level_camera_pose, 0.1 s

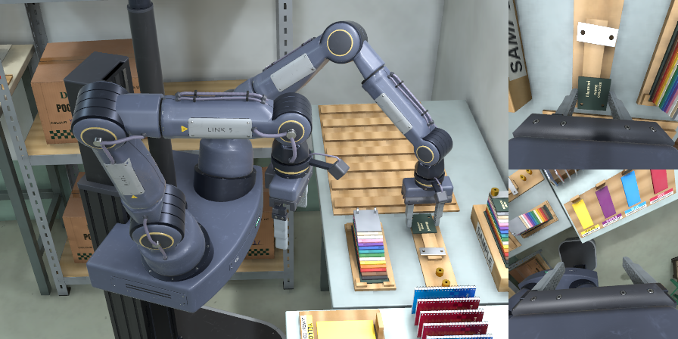R 36 856 966, 0 100 0, -34 0 -94, 110. L 370 1157 1293, 0 100 0, -100 0 -2, 57. Base. Camera 1170, -2 61 80, 100 4 0
R509714492500600500466500406110 L592789573500600500400500498057 B500500500

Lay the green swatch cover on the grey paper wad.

L592789573500600500400500498047
